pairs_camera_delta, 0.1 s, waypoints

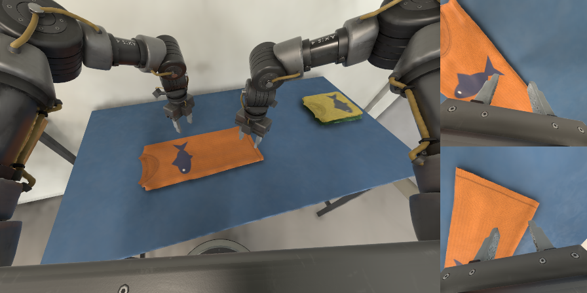R 109 -23 610, 1 60 80, 79 49 -38, 56. L -148 -89 670, 0 61 79, 56 -66 50, 56. Base. Head -3 53. Camera 1366, 0 -61 -80

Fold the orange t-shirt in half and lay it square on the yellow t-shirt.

R: position x=-56 y=+32 z=-17 rotation rx=-0.4 ry=-11.6 rz=-15.2 | L: position x=+14 y=+3 z=+5 rotation rx=+0.0 ry=+8.2 rz=+11.1 | base forward=+0 left=+0 turn_left=-0.1 | head pan=-0.7 tilt=-0.2
